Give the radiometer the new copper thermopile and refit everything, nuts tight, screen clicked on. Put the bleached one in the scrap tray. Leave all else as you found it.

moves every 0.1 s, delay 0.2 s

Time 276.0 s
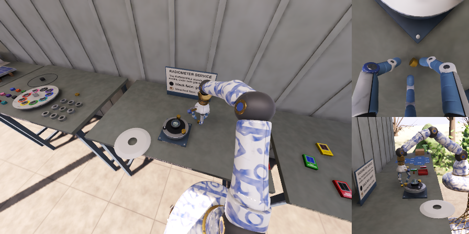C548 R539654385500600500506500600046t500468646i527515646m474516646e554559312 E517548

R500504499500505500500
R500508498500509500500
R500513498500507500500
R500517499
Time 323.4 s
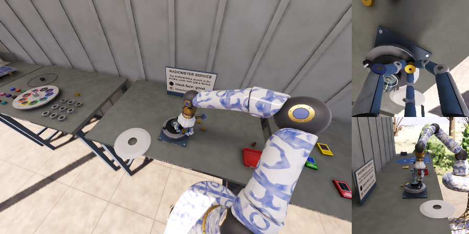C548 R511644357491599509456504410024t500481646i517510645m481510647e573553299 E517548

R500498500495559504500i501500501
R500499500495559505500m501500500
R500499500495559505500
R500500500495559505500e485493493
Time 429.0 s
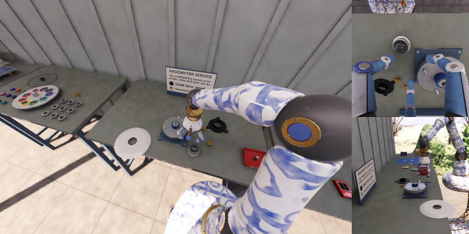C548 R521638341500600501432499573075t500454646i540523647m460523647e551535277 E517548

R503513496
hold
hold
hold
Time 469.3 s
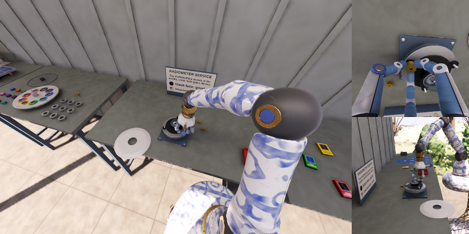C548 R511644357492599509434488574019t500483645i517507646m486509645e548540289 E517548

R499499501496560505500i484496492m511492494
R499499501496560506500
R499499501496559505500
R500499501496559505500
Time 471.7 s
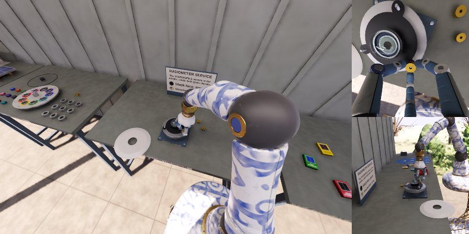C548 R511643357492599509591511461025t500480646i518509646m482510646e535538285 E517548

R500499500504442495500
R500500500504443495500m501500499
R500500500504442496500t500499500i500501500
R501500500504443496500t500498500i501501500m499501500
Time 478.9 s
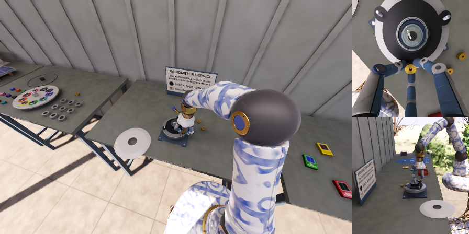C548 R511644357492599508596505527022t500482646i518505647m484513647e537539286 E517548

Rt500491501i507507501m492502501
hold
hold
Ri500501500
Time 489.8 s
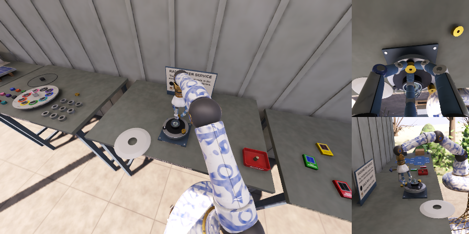C548 R504644386496599489562494422020t500483646i514510646m483510648e521566314 E517548

R500496500502446506500t500498499i502501499m498502499
R500497500502442507500t500497499i503502500m497502499e514499503
R501498499502440507500t500498500i502501500m498502500
R501499500502440507500t500498501i502500501m498501500
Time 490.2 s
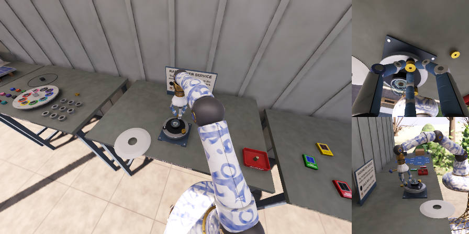C548 R504643386496599489595500470025t500481646i516511645m481510647e524565315 E517548

R500500500501441507500
R500500500501441507500t500499501i502500501m500500499
R500500500502441507500t500499500
R500500500502441507500m501500500
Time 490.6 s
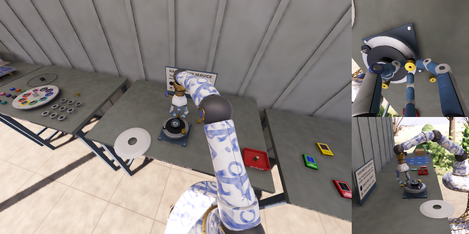C548 R504642386496599489583509555030t500478646i519512646m479512647e530565316 E517548

R500500500501440507500
R501500500501441507500
R501500500502441507500
R500500500502441507500
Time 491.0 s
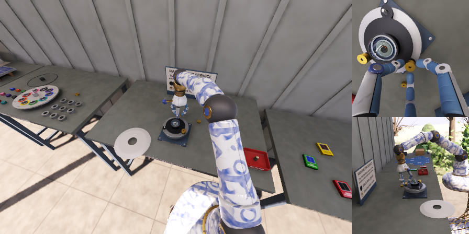C548 R504642386496599489508511599031t500477646i520512646m480512647e534566317 E517548

R500500500502440507500
R500500500501440507500
R500499499501441507500
R500500500502441507500
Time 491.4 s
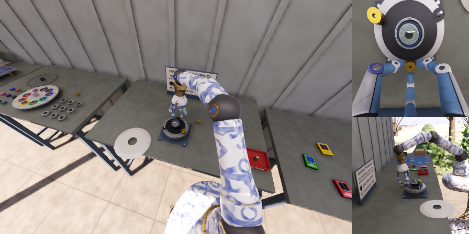C548 R505642386496599489427505568031t500477646i520512646m480512647e538567318 E517548

R500500500502441507500
R500501500502442507500
R500502500502440507500
R500503499502441507500e512508506
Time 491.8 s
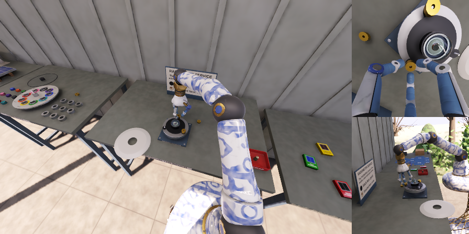C548 R504642386496599489401495487031t500477646i520512646m480512647e542569320 E517548

R500503499501440507500
R501502500502440507500
R500502500502445507500
R500502500501465504500
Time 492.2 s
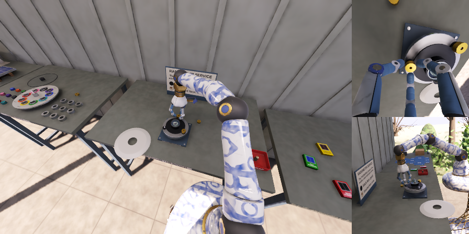C548 R504643386496599489449489415031t500477646i520512646m480512647e546572322 E517548

R500501500
R500499500500498500500
hold
R500500500
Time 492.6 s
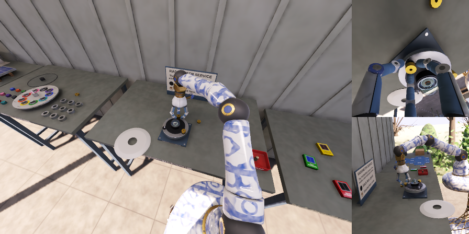C548 R505644386497599489500489401031t500477646i520512646m480512647e548574323 E517548

Rt500502500i498499500m503498500
R500500499500502500500t500508500i493496500m504497500
R500500499500506500500t500510500i491495500m505497500
R500500500500516498500t500505500i496497500m505497500
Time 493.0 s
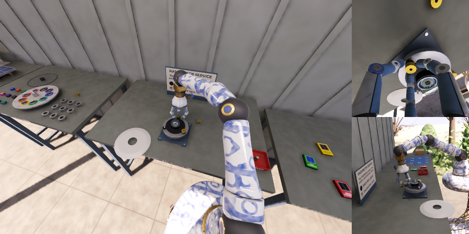C548 R505644386497599489500489401029t500478646i519511646m481511647e548574323 E517548

R499500500499529497500t500501500i499499500m501499500
R499500500498543495500t500505497i493496496m507495496
R500500500498553494500t500510495i485494492m512492493
R500500500498558493500t500514493i480492489m516489490
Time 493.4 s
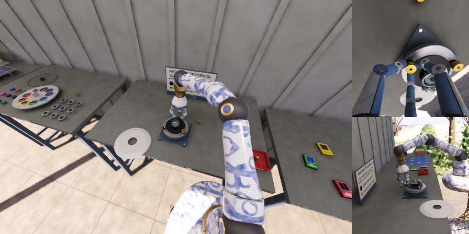C548 R504644386496599489468488406021t500482647i517508648m484510647e547573323 E517548

R500499500498560493500m515490491
R499499500498560493500t500512494
R499499500498559492500m514490492
R499499500498559492500i480494490
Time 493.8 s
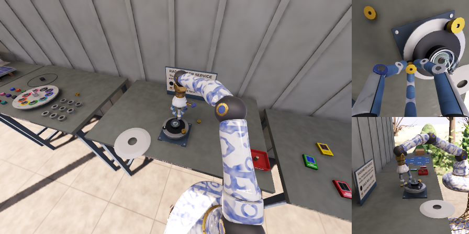C548 R505644386496599489407492464018t500484646i516507647m486509646e544570321 E517548

R500499500498559493500
R500499501498560493500e494497498
R500499501498560493500
R500499501498559493500
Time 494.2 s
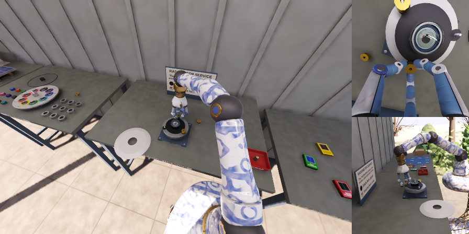C548 R504644385496599489408501539018t500483646i516507647m485508646e539568319 E517548

R500499500498559492500
R500499500498560492500
R500498500498560493500t500514493i482496491m514492493
R500499500498559493500
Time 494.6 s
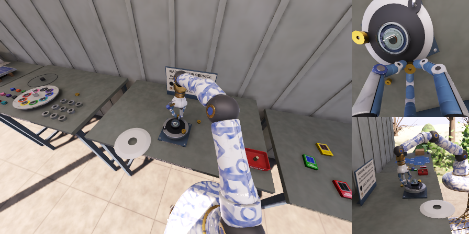C548 R504645385496599489484510598018t500482647i515506646m485508646e536567318 E517548

R501499500498559493500
R501499500498560493500
R501499500498559493500
R501498500498559493500i484495492m517492491
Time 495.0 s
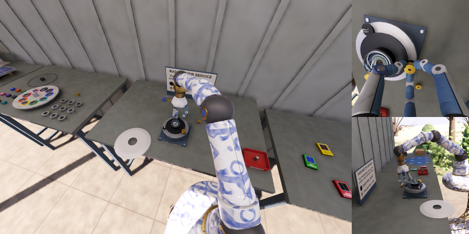C548 R504645386496599489568511573018t500483647i514507646m484508647e531565317 E517548

R500498499498559493500
R500498499497559493500
R500498499497560493500
R500498499498560493500
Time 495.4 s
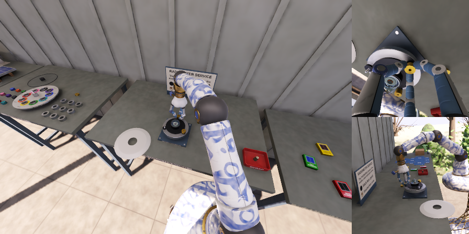C548 R504645386496599489600503493018t500484646i514508646m483509647e526565315 E517548

R500498499498556493500
R500498499499534496500t500512494m518490490
R499498499500512498500
hold
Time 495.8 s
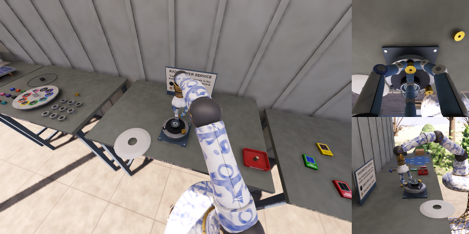C548 R504645386496599489562494422018t500484646i514509646m484509647e522566314 E517548

hold
R500498499499498501500t500509496i487495494m514492492
R499497499500494501500t500503499i496498498m505497498
R499496499500483502500t500499500i501500500m499500500
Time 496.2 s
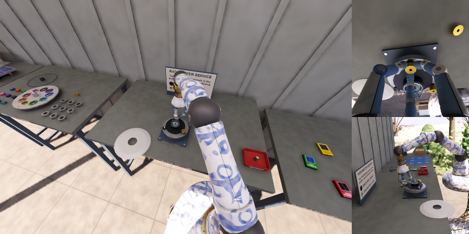C548 R504645386497599489559493419018t500484646i514509646m484509647e521566314 E517548

R500496499501471504500t500499500i501500500m499501500
R500496499501457506500t500499500i501501500m498501500
R500497499501445506500t500498499i501501499m498502499
R500498500502441507500t500496499i503502499m497502499
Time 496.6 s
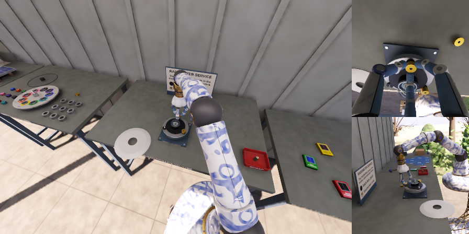C548 R504644386496599489581497442022t500482646i516510647m482510648e522566314 E517548

R501498500502440508500m497502500
R501498500502441507500
R500500500502442507500t500498501m499501500
R500500500502441507500i501500501e514502504
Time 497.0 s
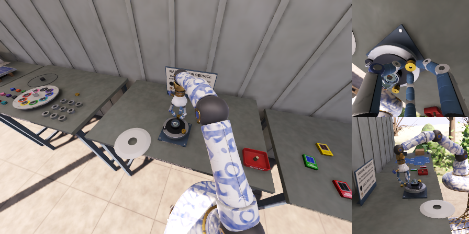C548 R504643386496599489599506515028t500479646i518512646m480511647e527565315 E517548

R501500500502441507500m501500500
R501500500501440507500
R500500499501441507500
R500500500502441507500
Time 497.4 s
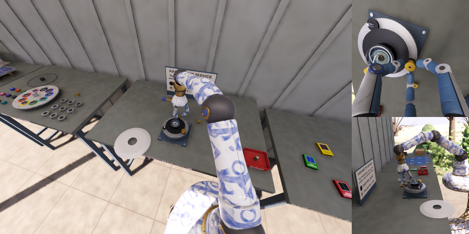C548 R504642386496599489550511586031t500477646i520512647m479512647e532565317 E517548

R500500500502441507500
R500500500502441507500
R500500500501440507500
R501500500501440507500
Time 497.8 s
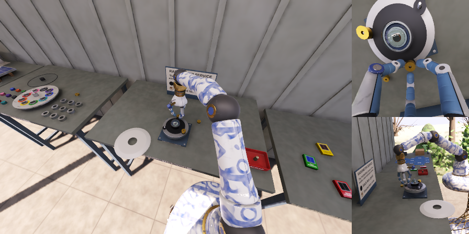C548 R504642386496599489454508589031t500477647i520512647m480512647e536566318 E517548

R500500500502440507500
R500501499502441507500
R500502499502442507500
R500503500502441507500
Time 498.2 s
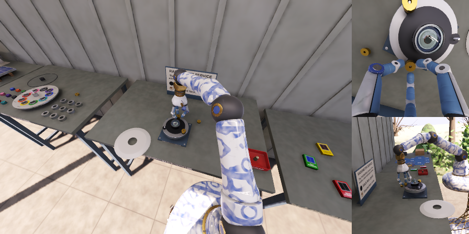C548 R504642386496599489402499520031t500477647i520512647m480512647e540568319 E517548

R500502500502441507500
R500502500501440507500
R500502500501445507500
R500502500501466505500
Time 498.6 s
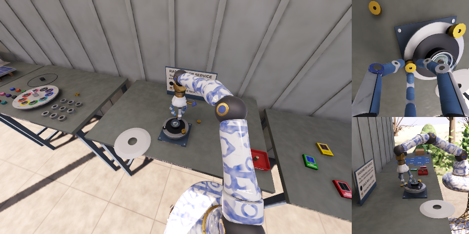C548 R504644386496599489424490436031t500477647i520512647m480512647e544570321 E517548

R500501499501488502500
hold
R500499500
hold
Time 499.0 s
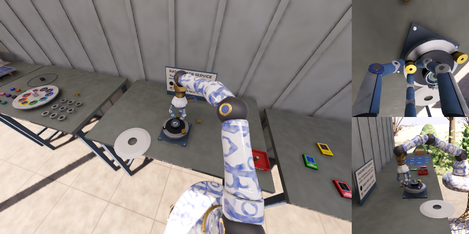C548 R504644386496599489457488411031t500477647i520512647m480512647e546572322 E517548

hold
R500500500500502499500t500505500i496497500m505497500
R500500500500506499500t500510500
R500500500499516498500t500505500i495497500m505497500
R500499500499529496500t500505500i495497500m505497500e498500500
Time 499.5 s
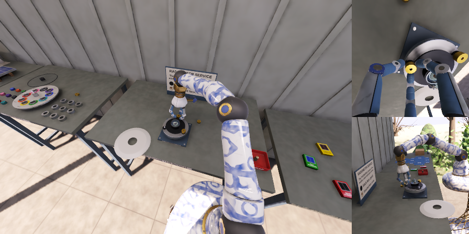C548 R504644386496599489455489412027t500479647i519511647m481511647e546572322 E517548

R500500500498543495500t500503498i497498498m504497498
R500500499498554494500t500508496i490495495m509494495
R500500499498558493500t500513494i484492491m514491491
R500499499498559492500t500515493i482491490m516491491
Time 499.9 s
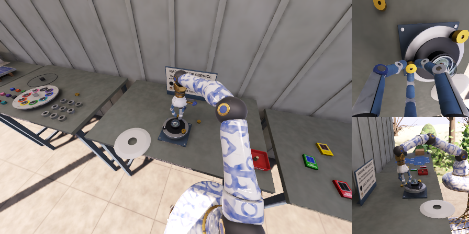C548 R504644386496599488417490445021t500483647i517509647m485509647e545571322 E517548

R500499499498559493500
R499499499498560493500m515492492
R499498500498560493500
R499498500498559492500t500514493
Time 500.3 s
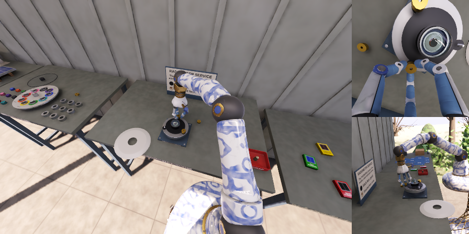C548 R505645386496599489405500530018t500484647i516508647m486508646e541569320 E517548

R499498500498559492500
R499498500498560493500
R499498500499560493500
R499498500499559493500
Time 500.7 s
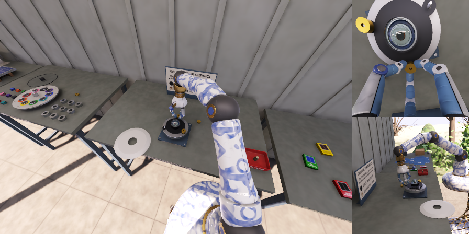C548 R505645386497599488453509588018t500483647i516508646m486508646e536567319 E517548

R499498500498559493500
R499498501498560493500i484493492m515493492
R499498501498559493500
R499498501498560493500
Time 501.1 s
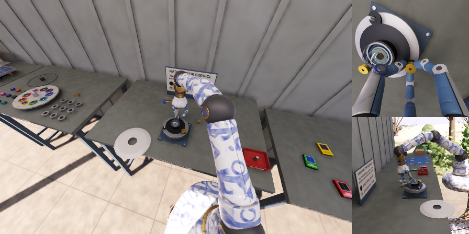C548 R504645385496599489550512586018t500483647i515508645m485507646e532565317 E517548

R499498501498560493500t500515492i486492493
R500498501498559493500
R500498501498560492500i487491493m517493490
R500498501498559492500
